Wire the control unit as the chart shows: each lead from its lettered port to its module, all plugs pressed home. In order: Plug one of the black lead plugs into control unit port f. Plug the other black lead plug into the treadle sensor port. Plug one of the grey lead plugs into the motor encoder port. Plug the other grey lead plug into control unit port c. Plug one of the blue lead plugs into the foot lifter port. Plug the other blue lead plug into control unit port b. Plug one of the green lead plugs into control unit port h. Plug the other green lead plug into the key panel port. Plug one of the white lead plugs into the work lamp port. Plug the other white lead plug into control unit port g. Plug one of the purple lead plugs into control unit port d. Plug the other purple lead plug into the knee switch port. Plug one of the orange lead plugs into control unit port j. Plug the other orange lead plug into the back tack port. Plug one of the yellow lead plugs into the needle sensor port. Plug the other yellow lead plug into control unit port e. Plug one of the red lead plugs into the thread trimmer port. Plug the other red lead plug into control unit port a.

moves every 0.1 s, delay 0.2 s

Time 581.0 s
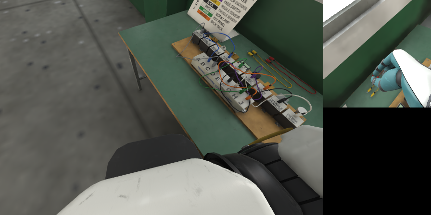C567 R657532377517569571585526454000t515538624i517556625m506543574r490540566l479539559e599502280 E488557

R498528500e504528503
R499526499e504527501
R499522498e504527501
R499520498e503527502
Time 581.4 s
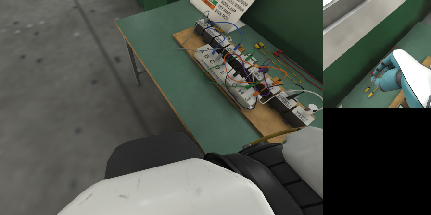C569 R658533372517569570585526454000t515538624i517556625m506543574r490540566l479539559e602501275 E488557

R498520498e503527502
R498521498e503527502
R499519498e502528503
R499520499e502529503
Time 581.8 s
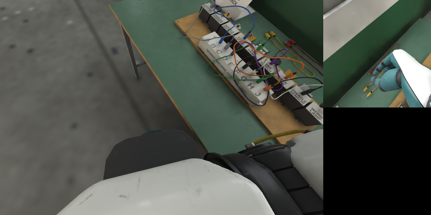C572 R660531366517569570585526453000t515538624i517556625m506543574r490540566l479539559e604499269 E488557

R499520498e502529503
R499519498e503529502
R499517497e502528502
R499518497e503529502
